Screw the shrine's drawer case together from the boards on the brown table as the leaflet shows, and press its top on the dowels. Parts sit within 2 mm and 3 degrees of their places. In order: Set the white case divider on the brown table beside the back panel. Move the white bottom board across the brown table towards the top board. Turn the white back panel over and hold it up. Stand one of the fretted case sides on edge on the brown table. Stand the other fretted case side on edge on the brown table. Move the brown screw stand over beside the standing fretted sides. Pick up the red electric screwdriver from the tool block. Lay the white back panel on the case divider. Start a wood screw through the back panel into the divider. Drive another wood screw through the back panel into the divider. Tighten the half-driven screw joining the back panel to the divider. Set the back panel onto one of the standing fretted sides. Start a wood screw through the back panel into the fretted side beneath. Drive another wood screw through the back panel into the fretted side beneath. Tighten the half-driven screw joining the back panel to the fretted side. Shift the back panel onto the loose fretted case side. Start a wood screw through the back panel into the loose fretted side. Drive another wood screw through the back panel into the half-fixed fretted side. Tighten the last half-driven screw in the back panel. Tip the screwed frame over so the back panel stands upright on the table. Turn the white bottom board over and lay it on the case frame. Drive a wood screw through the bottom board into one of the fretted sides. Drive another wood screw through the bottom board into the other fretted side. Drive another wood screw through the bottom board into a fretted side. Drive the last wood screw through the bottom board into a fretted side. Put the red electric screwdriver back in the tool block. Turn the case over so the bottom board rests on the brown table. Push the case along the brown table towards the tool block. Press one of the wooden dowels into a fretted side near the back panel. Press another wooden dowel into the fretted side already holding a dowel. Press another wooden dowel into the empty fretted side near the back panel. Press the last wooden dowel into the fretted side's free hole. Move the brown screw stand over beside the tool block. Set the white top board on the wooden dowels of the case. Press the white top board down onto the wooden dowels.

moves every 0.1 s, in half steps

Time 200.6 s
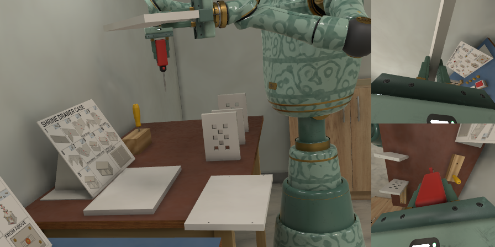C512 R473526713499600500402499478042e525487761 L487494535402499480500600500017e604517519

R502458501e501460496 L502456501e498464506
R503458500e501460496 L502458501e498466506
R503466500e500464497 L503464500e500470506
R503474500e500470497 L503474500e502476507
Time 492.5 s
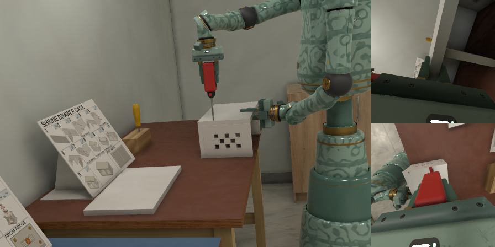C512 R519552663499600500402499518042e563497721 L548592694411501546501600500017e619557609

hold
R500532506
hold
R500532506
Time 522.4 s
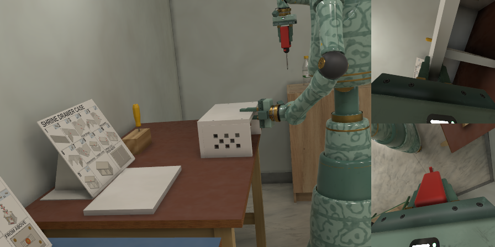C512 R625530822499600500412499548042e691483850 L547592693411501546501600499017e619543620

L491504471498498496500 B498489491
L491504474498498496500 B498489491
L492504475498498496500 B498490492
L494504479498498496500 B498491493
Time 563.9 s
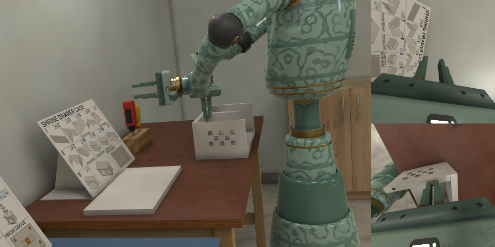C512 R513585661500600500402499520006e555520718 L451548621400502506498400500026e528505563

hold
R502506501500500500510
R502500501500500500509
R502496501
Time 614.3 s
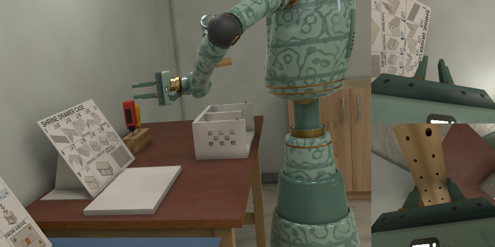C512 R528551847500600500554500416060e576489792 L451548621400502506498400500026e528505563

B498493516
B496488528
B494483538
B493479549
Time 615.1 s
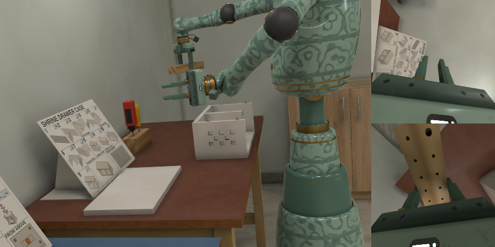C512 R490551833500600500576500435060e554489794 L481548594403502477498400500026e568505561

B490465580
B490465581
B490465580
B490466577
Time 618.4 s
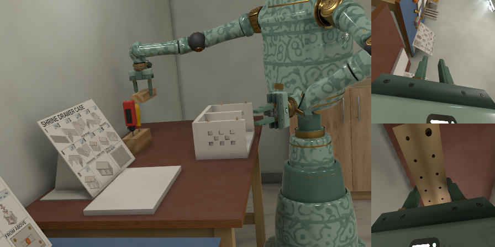C512 R440576786500600500598500479060e512519789 L547573572426502433498400499026e645533588

R502532501e498544509 L502534501e501540498
R500532500e498542509 L502534501e503538497
R500532500e498544509 L501534498e503540497
R502534501e498546512 L500536500e503540497
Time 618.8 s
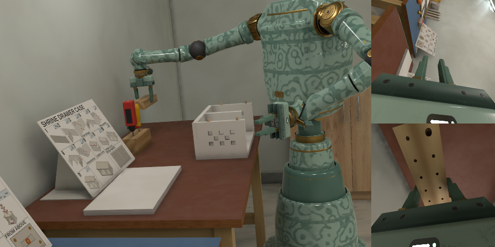C512 R440584786500600500598500479060e512528791 L547581572426502433498400499026e645542588

R501536498e498546509 L500538500e501542498
R503536500e498546509 L503538500e501540498
R502532501e498544509 L503534500e503538497
R500530500e497542510 L501534498e503538497
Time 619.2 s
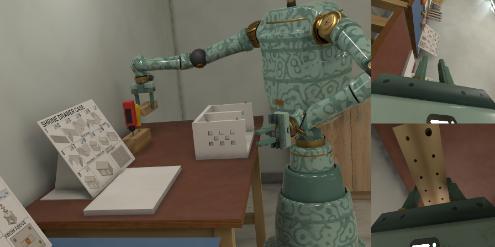C512 R440592786500600500598500479060e512538793 L547589572426502433499400499026e646550588

R501532498e497544510 L500536500e503540497
R503534500e497546510 L500536500e503542497
R502536501e497546510 L502536501e503544497
R502536501e497546510 L502536501e504544498
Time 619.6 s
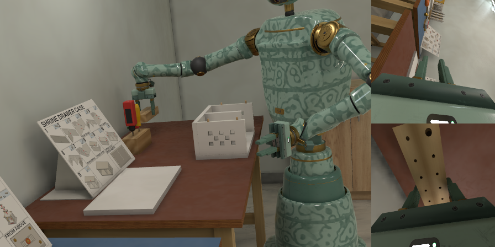C512 R440600786500600500598500479060e512548795 L547597572426502433498400499026e646559587

R500530500e498542512 L502532501e504542498
R502520501e497538513 L502524501e505536497
R503508500e498524512 Le507524498
R503500500
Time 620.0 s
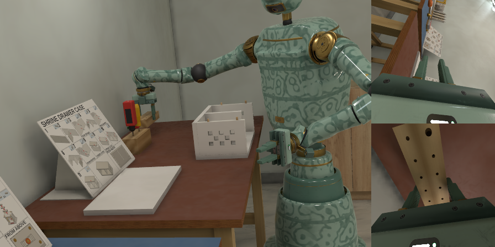C512 R440605786500600500598500479060e512556798 L547602572426502433498400499026e647566587

hold
hold
hold
hold
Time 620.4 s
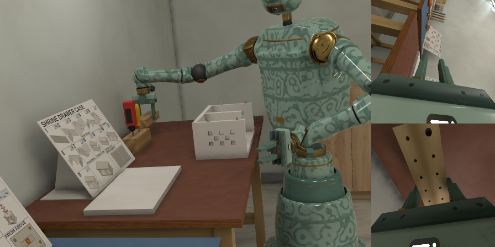C512 R440605786500600500598500479060e511556798 L547602572426502433498400499026e647567587

R500510500
R500524500
R500542500
R502552501
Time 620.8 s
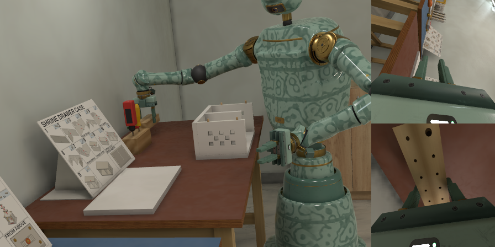C512 R440610786501600500598500479060e511558797 L547602572426502433498400499026e647567587

R503544500
R503528500
R500510500
hold
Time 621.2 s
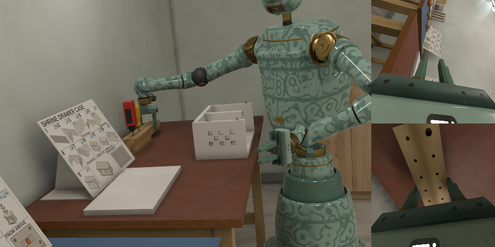C512 R440617786500600500598500479060e512560795 L547602572426502433498400499026e647567587

hold
hold
R503500500
R503504500
R500506500
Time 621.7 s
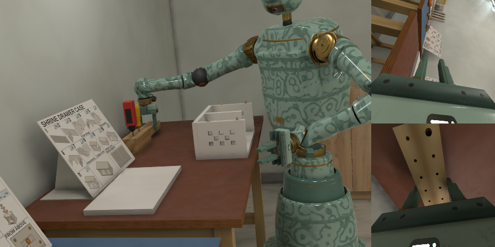C512 R440618786500600500598500479060e512560795 L547602572426502433498400499026e647567587

R500508500
R500508500
R502508501
R502506501
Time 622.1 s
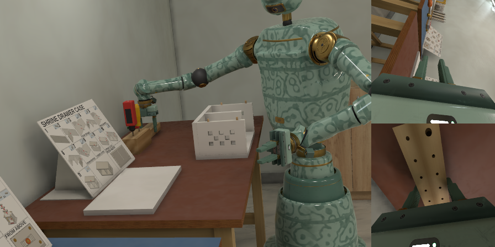C512 R440621786500600500598500479060e512561794 L547602572426502433498400499026e647567587

R503508500
R501508498
R500496500
hold
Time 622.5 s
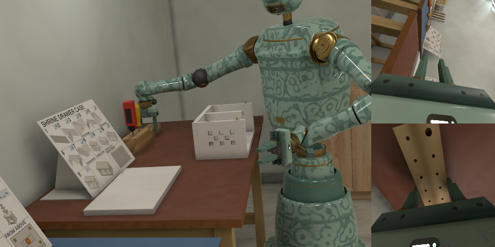C512 R440621786500600500598500479060e512561794 L547602572426502433499400499026e647567587

hold
hold
hold
hold
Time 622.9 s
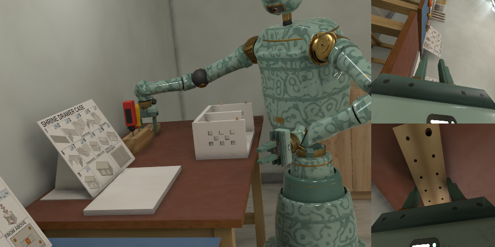C512 R440621786500600500598500479060e512561794 L547602572426502433498400499026e647567587

R502498501500500500524
hold
R503500500
hold
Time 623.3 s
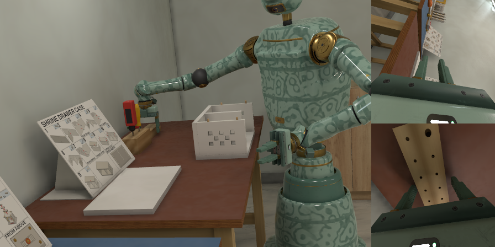C512 R440621786500600500598500479084e512561794 L547602572426502433498400499026e647567587

R500500500
R500496500 L499498502503500500500
R500492500 L493500502506500500540
R502476501 L477502502517500501540
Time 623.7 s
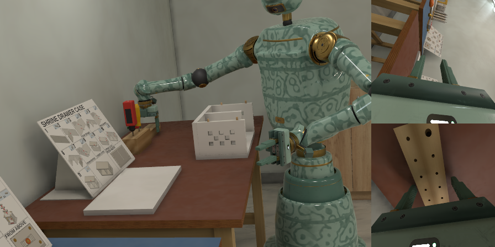C512 R440620786500600500598500479084e512561794 L545603573426504433498400495053e647567587

R502454501 L455504504533502502540
R510436495500494500500 L435506508547502500534
R524430487500482500500 L423506511557500501500
R545430478500466500500 L419508512562498501500
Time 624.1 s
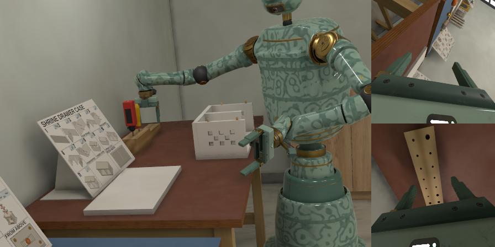C512 R443607784499600500599501488084e513558800 L531604574426527438500408460100e640569586

R568434466498448499500 L419506512564496499500
R584436456498436499500 L419506512562492498500
R593438453500432497500 L419506512561488496500
R594440451498430496500 L419506512562484495500
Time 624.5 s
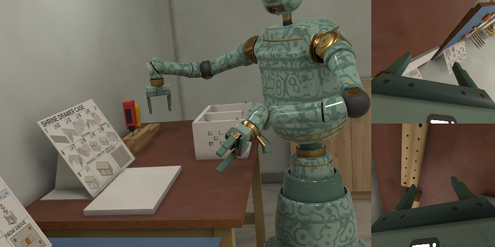C512 R461593775498600501594501533084e521554813 L513606577430553451504435424100e625571587

R593442453498430496500 L420506514562482492500
R593442453498430496500 L422504515559478490500
R593440453500430497500 L422504515556476487500
R594438451500430497500 L420504514556474487500
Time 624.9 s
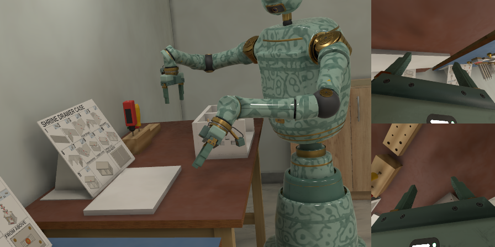C512 R480581765498600500566501575084e525547819 L496607580442575469515472405100e603570592

R594438451500430494500 L423502513553472484500
R591442451500432494500e495462503 L436500514544474485500
R586444455500434497500e490456497 L451500511533480489500
R574452463500446497500e488464492 L475500505518488494500
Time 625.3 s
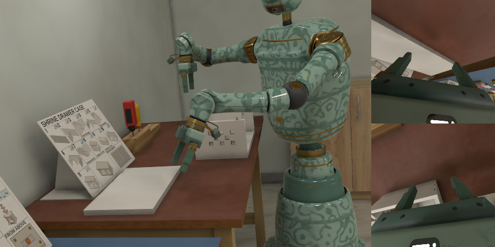C512 R499569756499600501523500597084e524539820 L483608583453587485529499404100e582562603

R553466474500462497500e489476491 L492500501505494497500
R529482485498478496500e495482496
R512492495e498494499
R504496498498498499500 L501498498
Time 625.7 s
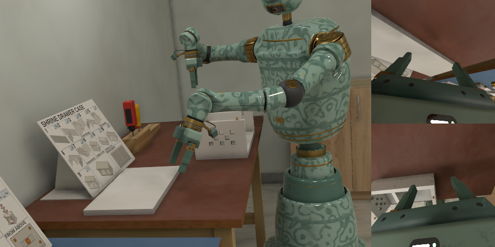C512 R504566753500600500510500600084e522535819 L483608583455588485530500405100e579561605

L501500498500500500500
hold
hold
B500503497
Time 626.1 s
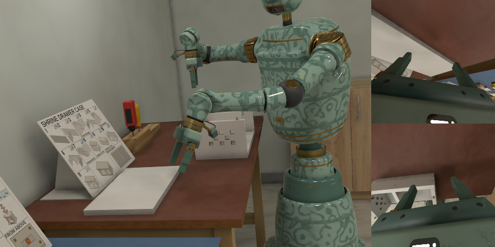C512 R504566753500600500510500600084e522535819 L482608583455588485530500405100e579561605

B501511489
B501522478
R503498497 B502533468
B503543459
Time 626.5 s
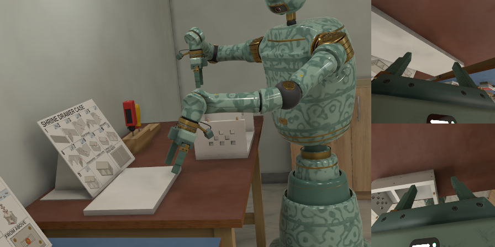C512 R511566752500600500517500599084e532535817 L477608584454588489523500403100e576561600

B504551450
B505557444
B506562440
B506564438
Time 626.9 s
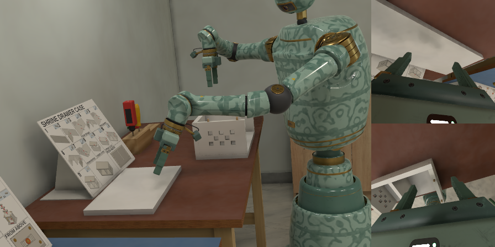C512 R526566746500600500533500594084e556535807 L465608586452588497507500400100e565561586

B506563438
B506561440
B505557444
B504551451
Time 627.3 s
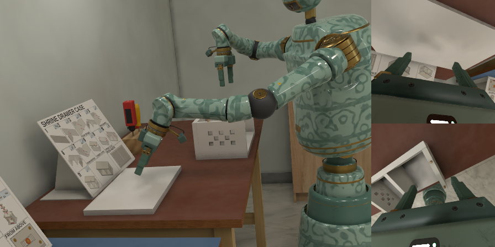C512 R539566739500600500547500588084e581535793 L454608591452588504491500400100e551561574

B503543459
B503533468
B502522479
B500510490
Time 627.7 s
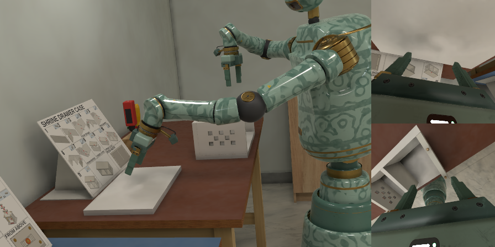C512 R547566733500600500556500583084e594535783 L447608594453588509481500402100e542561568

hold
hold
hold
hold
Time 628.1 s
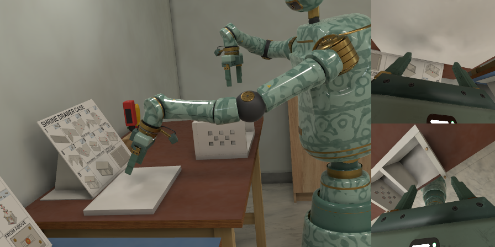C512 R547566734500600500556500583084e595535783 L447608594453588509481500402100e542561568

hold
hold
hold
hold
L500498497
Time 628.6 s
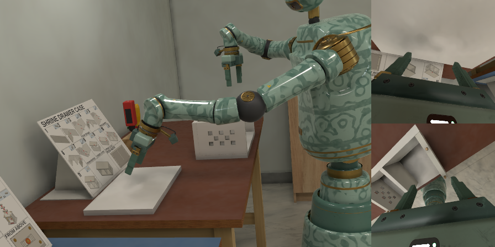C512 R547566734500600500556500583084e595535783 L447608594453588509481500402100e542561568

L500498494
L499496492
L501498493
L501498496
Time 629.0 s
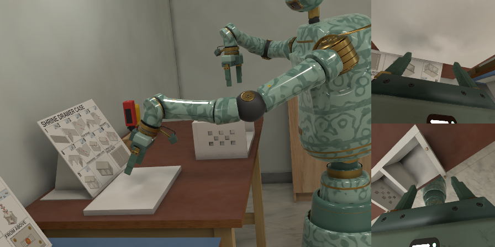C512 R547566734500600500556500583084e595535783 L447607593453588509481500402100e542561567

hold
hold
hold
L502514504
L502528507
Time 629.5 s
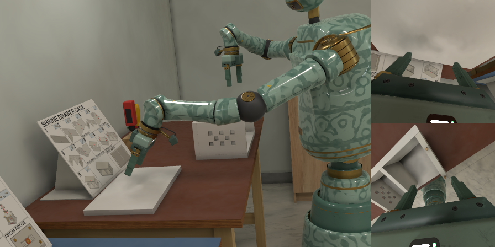C512 R547566734500600500556500583084e595535783 L447610593453588509481500402100e542561567

L502542507500498500500
L502546507
L503540505
L502526501
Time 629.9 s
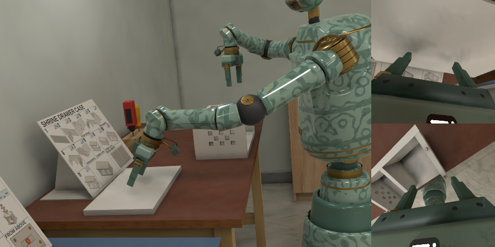C512 R547566734500600500556500583084e595535783 L447618595453588508482500402100e543564570

L501512498
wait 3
L500498500
hold
L500504500
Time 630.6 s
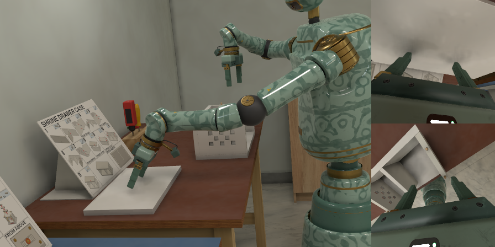C512 R547566734500600500556500583084e595535783 L447619594453588508482500402100e543564571

L500510500
L502514501
L502512501
L503512500
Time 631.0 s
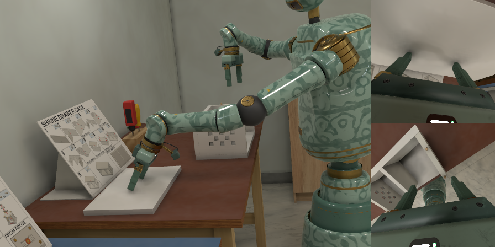C512 R547566734500600500556500583084e595535783 L447621595453588509482500402100e543565572

L505516497
L517520496
L529522493
L543524489
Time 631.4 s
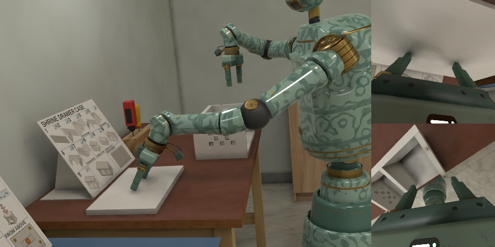C512 R547566734500600500556500583084e595535783 L450621594451587510483501402100e545567568

L551524486
L554524486
L554524486
L554524486497502495500
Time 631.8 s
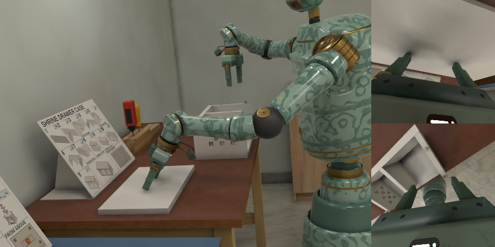C512 R547566734500600500556500583084e595535783 L460621592451586510483501402100e552572557

L554524486
L554524486
L554524486
L554524486497502495500
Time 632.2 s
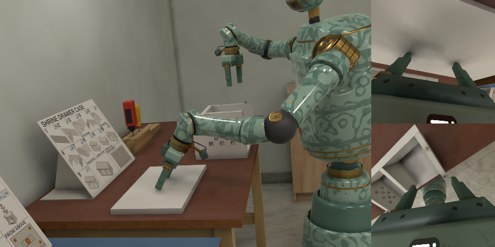C512 R547566734500600500556500583084e595535783 L470621590450586510482501402100e559574548

L554524486
L554524486
L556524487
L556524487
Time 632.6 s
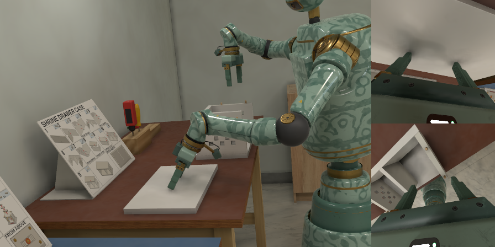C512 R547566734500600500556500583084e595535783 L481621588450586510482501402100e566575541

L556524487
L556524487
L556524487
L554524486
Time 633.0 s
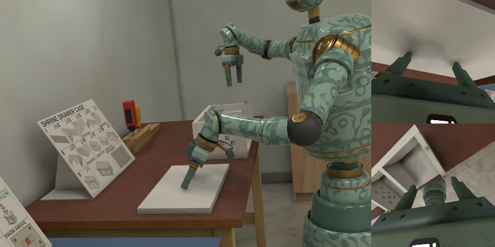C512 R547566734500600500556500583084e595535783 L491621586450586510482501402100e572574534

L554524488
L554524488498502493500
L556524487
L556524487
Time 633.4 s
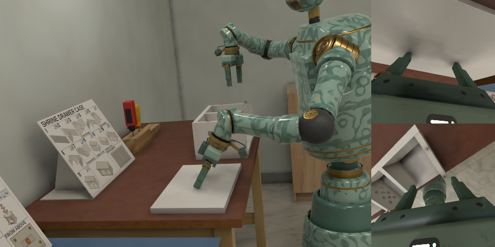C512 R547566734500600500556500583084e595535783 L499621584450586510482501402100e579572528

L557524488497502495500
L557522488
L556522487
L554522488
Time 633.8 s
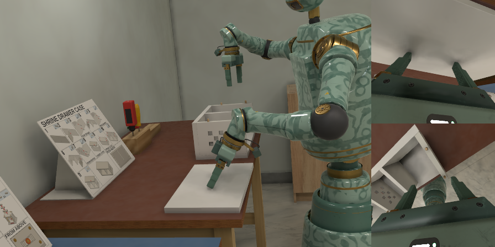C512 R547566734500600500556500583084e595535783 L511621582450586510481501402100e585568523

L556522487
L556522487498502493500
L556522487
L554522488
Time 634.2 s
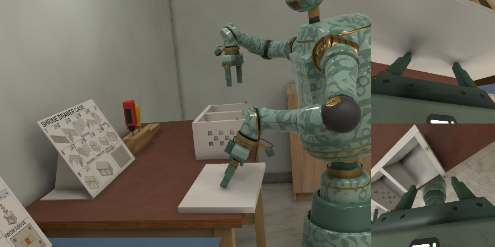C512 R547566734500600500556500583084e595535783 L520621580450586510481501402100e592563518

L552522489
L542520491
L529520493
L517520496
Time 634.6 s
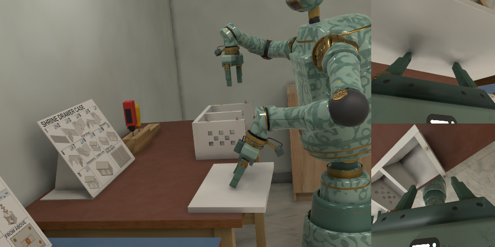C512 R547566734500600500556500583084e595535783 L526621579450586510481501402100e596559515

hold
hold
L511508496
L511494496497502495500
L507470498496506502500
